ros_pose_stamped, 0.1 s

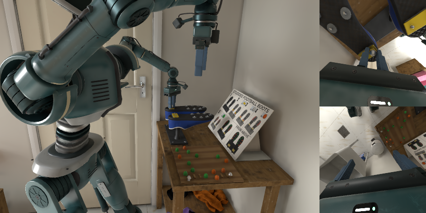R 413 52 487, 0 0 -100, 0 100 0, 110. L 203 608 169, 1 0 -100, -44 -90 0, 21. Base. Camera 475 -613 583, -26 91 -32, 96 28 2
right_pose: {position: {x: 0.4133, y: 0.0522, z: 0.4872}, orientation: {x: 0.000, y: -1.000, z: 0.000, w: 0.000}}
right_gripper: {position: 0.1100}
left_pose: {position: {x: 0.2032, y: 0.6077, z: 0.1693}, orientation: {x: -0.974, y: 0.225, z: -0.003, w: 0.001}}
left_gripper: {position: 0.0210}
base: {forward: 0.0000, left: 0.0000, turn_left: 0.000}

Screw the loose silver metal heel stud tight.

right_pose: {position: {x: 0.4131, y: 0.0525, z: 0.4870}, orientation: {x: 0.000, y: -1.000, z: 0.000, w: 0.000}}
left_pose: {position: {x: 0.2032, y: 0.6077, z: 0.1694}, orientation: {x: -0.974, y: 0.225, z: -0.003, w: 0.001}}
left_gripper: {position: 0.0000}
base: {forward: 0.0001, left: -0.0001, turn_left: 0.000}
